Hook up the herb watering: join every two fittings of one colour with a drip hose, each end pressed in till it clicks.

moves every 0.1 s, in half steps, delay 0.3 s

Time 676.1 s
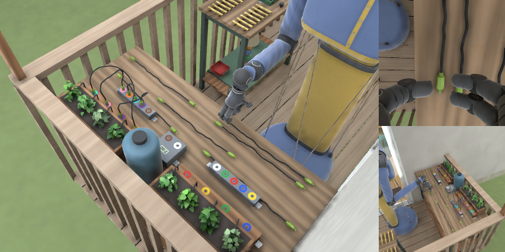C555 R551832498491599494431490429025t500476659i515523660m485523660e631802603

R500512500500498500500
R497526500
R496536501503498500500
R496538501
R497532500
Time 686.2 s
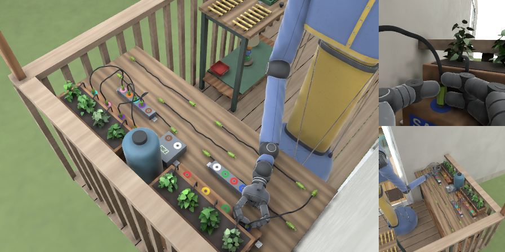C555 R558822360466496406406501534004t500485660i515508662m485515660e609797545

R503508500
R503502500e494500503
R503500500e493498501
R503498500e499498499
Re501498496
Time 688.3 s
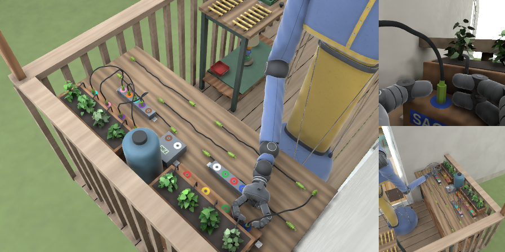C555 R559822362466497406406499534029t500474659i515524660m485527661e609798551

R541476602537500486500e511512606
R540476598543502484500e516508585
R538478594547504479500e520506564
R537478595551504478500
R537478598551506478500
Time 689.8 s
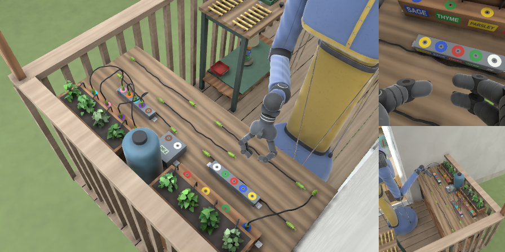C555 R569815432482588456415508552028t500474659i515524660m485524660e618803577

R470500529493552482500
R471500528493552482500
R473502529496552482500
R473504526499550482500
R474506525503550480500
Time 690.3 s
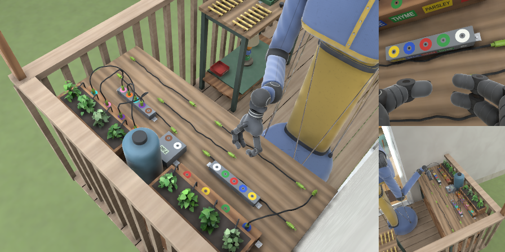C555 R559816443485592465455525586028t500474659i515524660m485524660e614803577

R477508522505550479500
R478512521507550479500
R483516517510550479500
R487520513512550480500
R490528510512546483500
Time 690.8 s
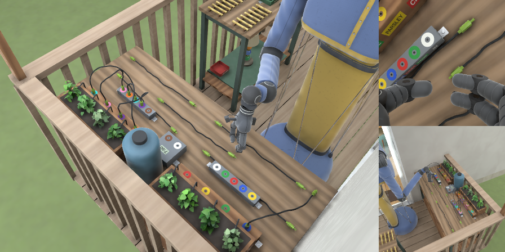C555 R552819450487595472505529596028t500474659i515524660m485524660e603801577

R494538508512540483500
R497540506512532486500
R500534503507518493500
R501522501504506499500
R501508501
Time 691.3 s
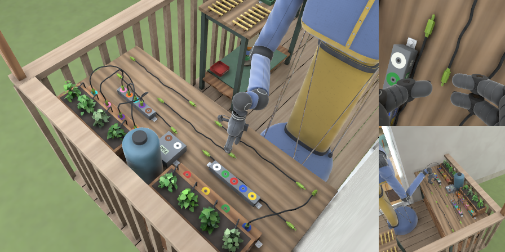C555 R548827453495599486548515587028t500474659i515524660m485524660e593798574

R500498500500500500500
hold
hold
R504508496504500499500
R504522496509500494500
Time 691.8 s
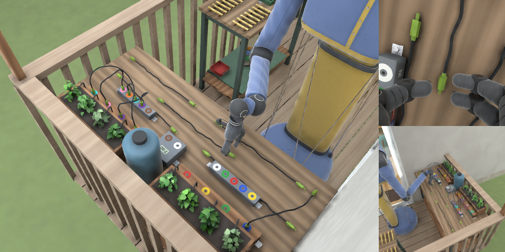C555 R548832453497599489553511584028t500474659i515524660m485524660e593799573

R503532494513502493500
R504534493514502492500
R504528496
R504520499
R503514503
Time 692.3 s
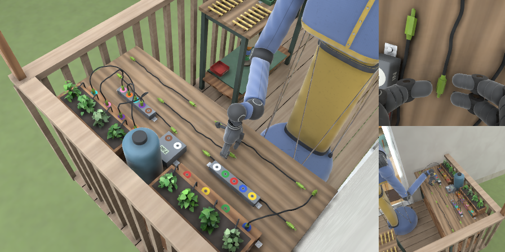C555 R548837453500600495553505584028t500474659i515524660m485524660e592798570

R501512501
R503510500
R504506499
R504504499
Ri500500501
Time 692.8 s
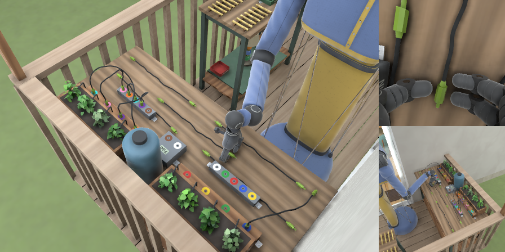C555 R548844452502600498554500584027t500474659i515524660m485524660e595798567

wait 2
Rt500504500i500496501m500495500
hold
Rt500504500i500496501m500495500
Rt500503500i500496501m500495500
Ri500496501
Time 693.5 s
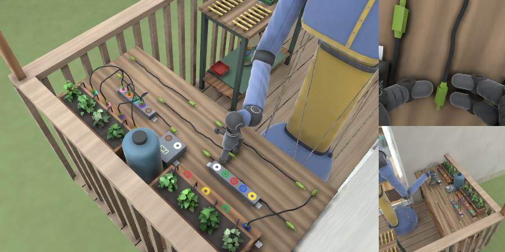C555 R548844452502600498554500584021t500477658i515521659m485521660e595798567

Rt500503501i500496501m500496501
Rt500503501i500496501m500496501
Rt500504500i500496501m500495500
Rt500499500i500496501m500499500
Ri500496501m500501500
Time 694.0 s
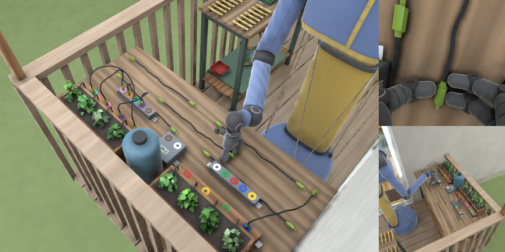C555 R548844452502600498554500584012t500481658i515516659m485515660e595798567

Ri500495500
hold
Ri500496500
Ri500496501
Ri500496501
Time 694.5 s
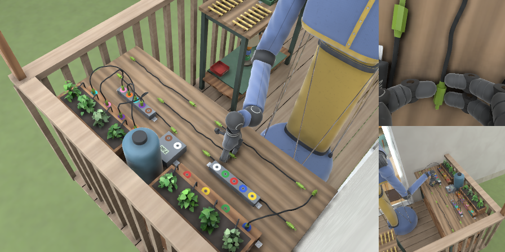C555 R548844452502600498554500584011t500480658i515513659m485515660e594798567

Ri500496501
Ri500496500
Rt500509496i500494497m500493497
Rt500518491i500488493m500486493
Rt500524485i500482489m500481489
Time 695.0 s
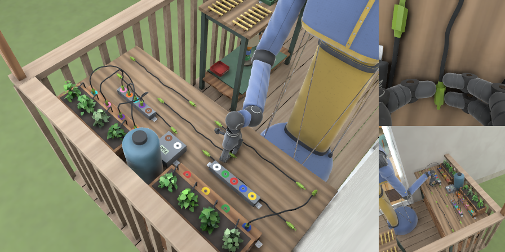C555 R548844452502600498554500584010t500480658i515510660m485515660e594798567

R503496500
R503486500
R504466499499496501500
R506442500494488503500t500519488i500484491m500483491
R504432501490476507500t500516491i500486493m500486493
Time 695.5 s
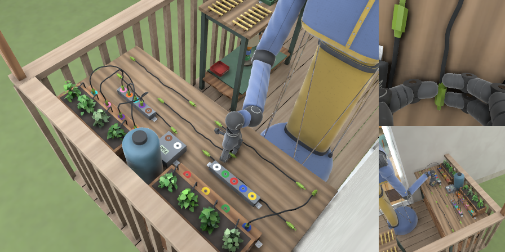C555 R548844452502600498554500584006t500484657i515510659m485514659e594798567

R507434502486460511500t500517490i500485492m500485492
R511440500483452514500t500519489i500483491m500483491
R516450499486450514500t500521487i500481489m500481490
R518458499488448517500t500522486i500481488m500480489
R523466497490448518500i500480488
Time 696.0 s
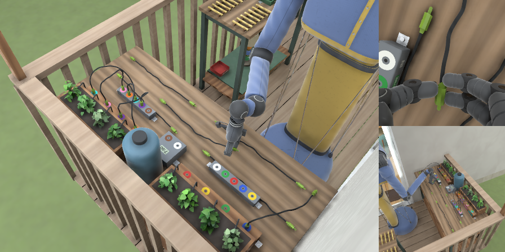C555 R549828452496599488529513595006t500484658i515510660m485514660e595799573

R528470498491448517500t500523485
R537474495494448517500
R543478492498448516500
R547482491501448516500
R551484489504446516500e528504506
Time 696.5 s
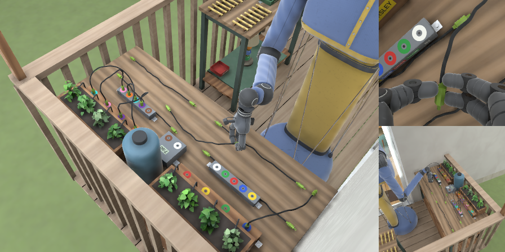C555 R555820451490597476479522595005t500484658i515510660m485514660e605801578

R552486491504446516500
R555486491500448517500
R562486490494450520500
R567484491484460524500
R569484491471474525500
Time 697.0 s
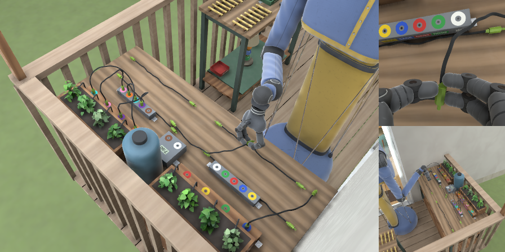C555 R567816449489596473437514576005t500484658i515510660m485514660e609802580

R561486494461486526500
R531486498454494525500
R489486503449496525500e491478620
R453486506447498526500e529482622
R426488513447500529500e500468620
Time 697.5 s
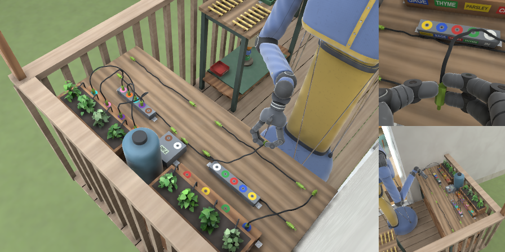C555 R582813446475580446416509554005t500484658i515510660m485514660e596798604

R405490517450500532500e469458608
R392492518451502533500e462460587
R387494518453504535500
R388494514454506536500
R388494508457510536500
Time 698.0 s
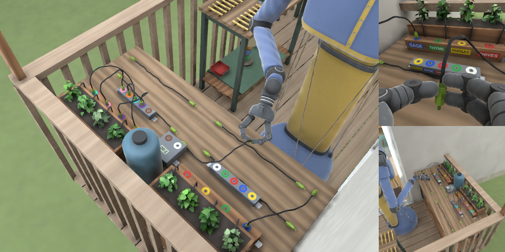C555 R564810448461546420413509548005t500484658i515510660m485514660e597793627

R390496496466514528500e489508472
R393502470480516517500
R398506446493516507500t500522486
R408510428499518501500i500481489
R416512420500518500500t500522485i500480488e493528384
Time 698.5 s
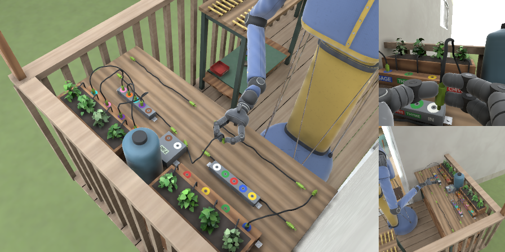C555 R534809448448504415415503552005t500484658i515510660m485514660e591789632

R419514417500518500500e489522380
R421512418500516500500m500480488e490514381
R429510427501514499500e493508390
R444508443501512499500e493504409
R462504461501508499500
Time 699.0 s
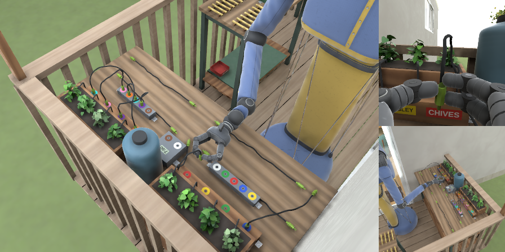C555 R508813426435501424424502565005t500484658i515510660m485514660e588797598

R479500478
R492498491t500522486i500481488m500480489
R500496497500502500500t500519488i500483490m500483490
Rt500516490i500486492m500485492
hold
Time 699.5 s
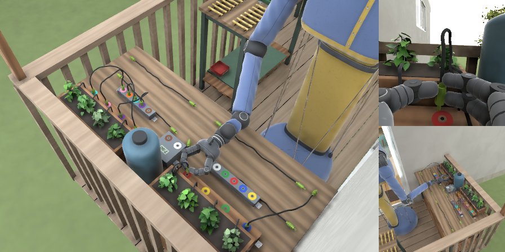C555 R498815416431501428428502569005t500484658i515510660m485514660e587797585

Rt500517490
hold
R501500501501500501500
R501506504503500506500
R503512506504500507500
R504514507506500509500
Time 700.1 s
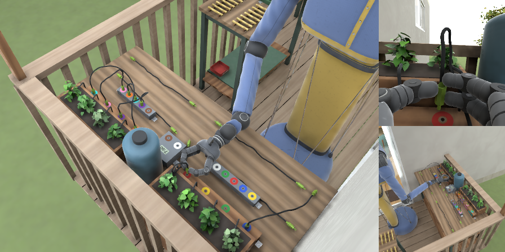C555 R498815416430501428428502570006t500484658i515510660m485514660e587797583

R503514506504500507500
R499510501501500504500t500519488i500484490m500483490
R497506497t500521486i500482489m500481489
R499504496t500523485i500480488m500480488
R499504496
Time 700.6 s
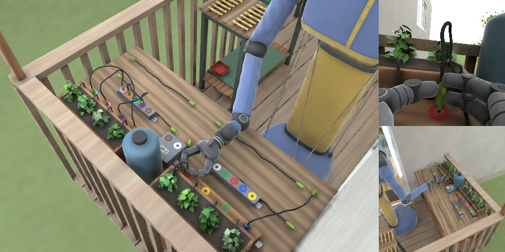C555 R498819417430500428428495570006t500484658i515510660m485514660e587797584

R500506497
R503506500
hold
hold
hold
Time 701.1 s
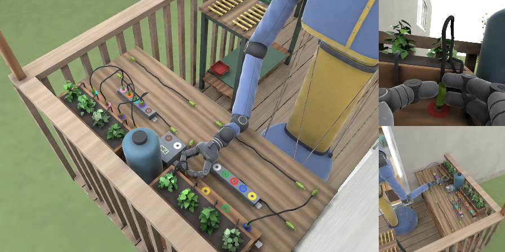C555 R497821417430499428428495570005t500484658i515510660m485514660e587797582

hold
R503508500503500497500
R503516500504500496500
R501520501
R501522501
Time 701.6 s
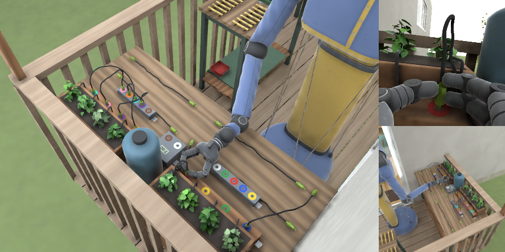C555 R497821417430500428428495570005t500484658i515510660m485514660e587797582

R504528501e497500494
R503534503e499500496
R501532501
R501528501
R503518503
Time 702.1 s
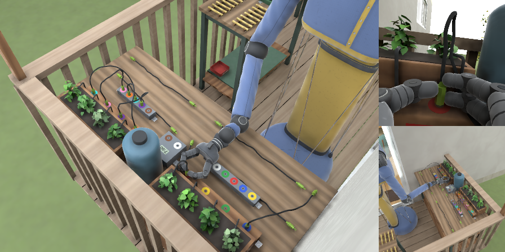C555 R497823417430501428428494570005t500484658i515510660m485514660e586797582

R503508503
R503502503
R503498503
hold
hold
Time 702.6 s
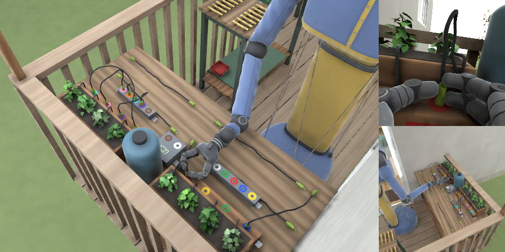C555 R497823416430503428428493569005t500484658i515510660m485514660e586797582

Rt500520486i500483489m500482489
Rt500510494i500495495m500492495
Rt500497500i500508499m500504499
Rt500492501i500513500m500509499
Rt500491502i500513501m500509500
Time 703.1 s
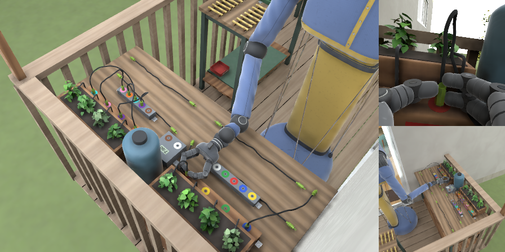C555 R497823417430502428428493569005t500484658i515509660m485514660e586797583

Rt500493501i500508501m500509501
Rt500498500i500502500m500508501
Rt500501499
R500500503497500497500
R500500503496500496500
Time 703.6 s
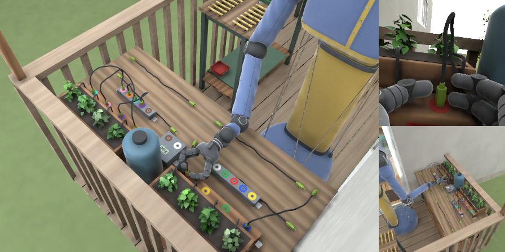C555 R498823416430502428428494569026t500475659i515523660m485522659e586797582

R503500503496500493500m500504501
R503500503496500493500
R503500503
Rm500502501
Rm500502502
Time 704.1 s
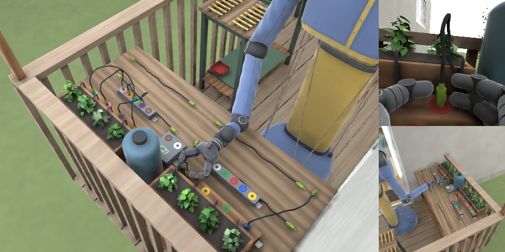C555 R497822417430503428428498570025t500476658i515523660m485524659e587797583

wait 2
R503504503496500499500m500501501
R503508503
Rm500500501
hold
R503508503497500497500
Rm500500499
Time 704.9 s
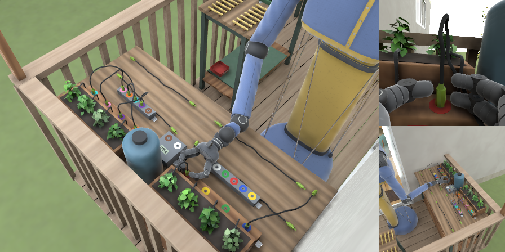C555 R497822417430502428428499570025t500476658i515523660m485524661e587797582

Rt500504500i500496500m500495499
Ri500495500m500494499
Rt500504500i500495500
Rt500498500i500495500m500499499
Rt500498500i500495500
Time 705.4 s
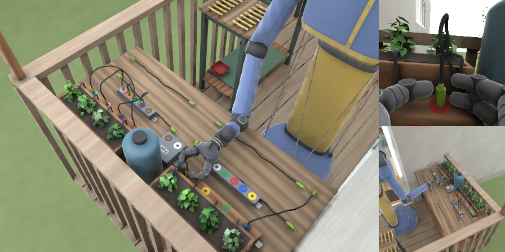C555 R497822417430503428428499570021t500478658i515521660m485522660e587797583

Ri500495500
Ri500495500
Ri500495500
Ri500495500m500499500
Ri500495500
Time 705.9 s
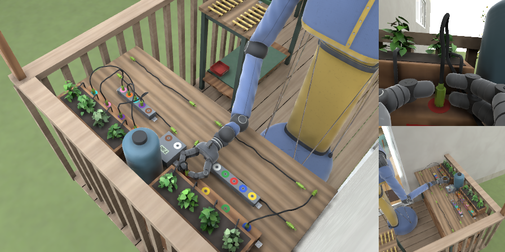C555 R497822417430503428428499570018t500478658i515514660m485522660e587797583

Ri500495500
Ri500495500
Ri500494499
Rt500510496i500493495m500493497
Rt500519490i500486490m500485493
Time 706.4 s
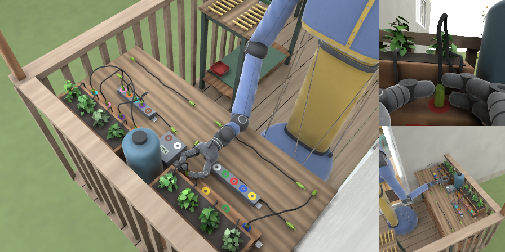C555 R497822417430503428428499570015t500477658i515508661m485522660e587797583

Rt500525485i500481486m500480489
hold
Ri500480488m500486494
hold
Rt500521486i500479487m500486494
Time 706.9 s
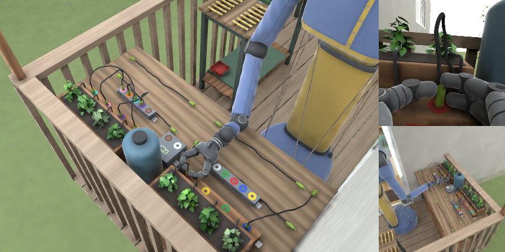C555 R497822417431503428428499569005t500483657i515506660m485514656e587797583

Rt500522486m500485493
Ri500478486
R504516501
R504522501t500522486
R504530501m500484493
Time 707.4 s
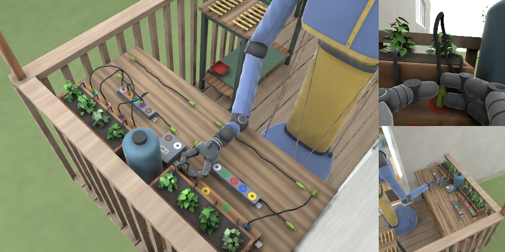C555 R497822417431503428428500569004t500484657i515507661m485514657e587797583

R503536500
R503538500m500484492
R503534500
R503524500
R503514500e501502501
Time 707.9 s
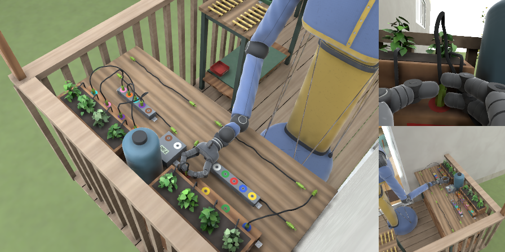C555 R497823417430503428428499570004t500484657i515507661m485514658e587797582

R503508500
R503506500i500477485
R504504501
hold
Rt500522485
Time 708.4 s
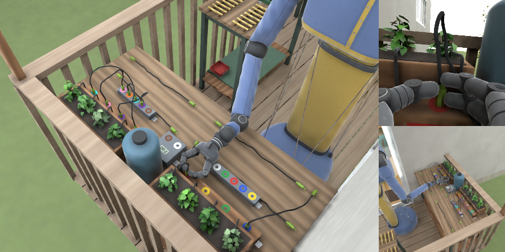C555 R497823417431504428428498569004t500484657i515507661m485514658e586797583

hold
Rt500522486
Rt500515490i500486490m500489495
Rt500502498i500503496m500500499
Rt500493501i500514499m500508502
Rt500492501i500515499m500509502
Rt500492502i500513500m500510503
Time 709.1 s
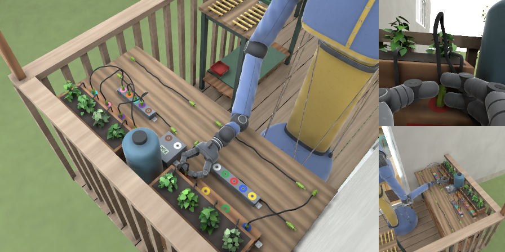C555 R497823417431503428428499569004t500484658i515507661m485514658e587797583

Rt500496501i500506500m500509503
Rt500499500i500501500m500509503
Rm500509503
Rm500509502
Ri500499500m500509502
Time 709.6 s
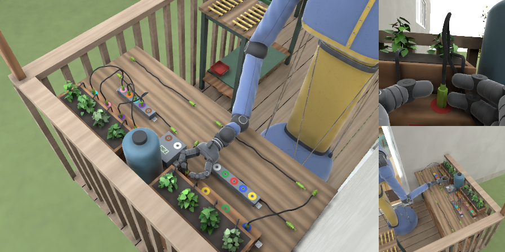C555 R498822416431503428428500569024t500475659i515524660m485519659e587797583

R507504513m500509502
R517500523
R538496542m500507502
R560492562m500504501e534506564
R578486577499504493500e547506580
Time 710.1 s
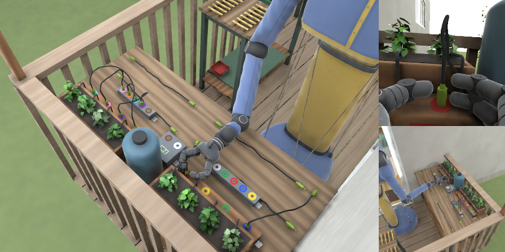C555 R499822418430503428428500570026t500475659i515523660m485525661e588798585

R586478583502506484500m500495499e557504584
R589476583503508475500m500494498e568504579
R588476585505512465500e578504572
R585478585502518456500m500497499e588504556
R581478586498522452500e598504544
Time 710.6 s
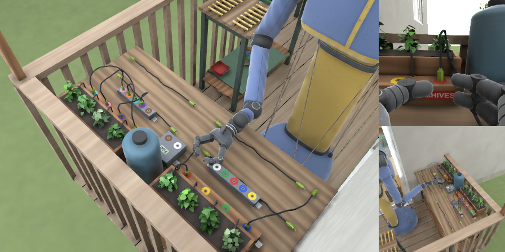C555 R516820436429510430430505571027t500475658i515523660m485527661e597799601

R562480587496524450500e594502531
R538484591496528450500e582500524
R504488593495530452500
R473494599495532452500
R455496603495534452500e511496511
